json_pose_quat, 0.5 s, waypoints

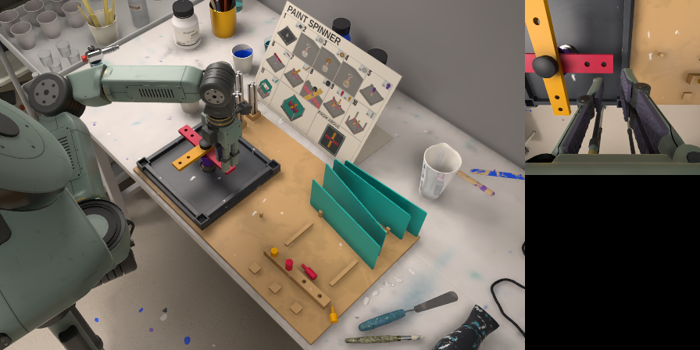R 589 80 164, 0 1 -100, 8 -100 -1, 23. Camera 146 -634 1195, 37 48 -80, 78 -62 -1
{"arm": {"position": [0.589, 0.080, 0.164], "rotation": [0.003, -0.999, -0.040, -0.001], "gripper": 0.023}}

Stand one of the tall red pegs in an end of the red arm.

{"arm": {"position": [0.574, -0.107, 0.137], "rotation": [0.000, -0.999, -0.040, -0.001], "gripper": 0.030}}
